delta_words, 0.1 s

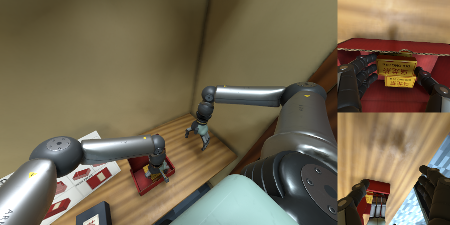R 160 591 415, -8 99 -11, 80 0 -60, 102, tips 0 -60 145, 23 59 147, 0 59 147, -23 58 147. L -69 710 285, -7 99 11, -84 -1 -54, 75, tips 0 51 145, 23 -42 147, 0 -42 147, -23 -41 147. Base. Camera 1549, 0 66 75, 100 0 0

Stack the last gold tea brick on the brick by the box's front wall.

R right 0 open 1t500500500i500500500m500500500r500500500 L down 14 tipaway 0 close 15t500485499i500508499m500509499r500510499 B500500500
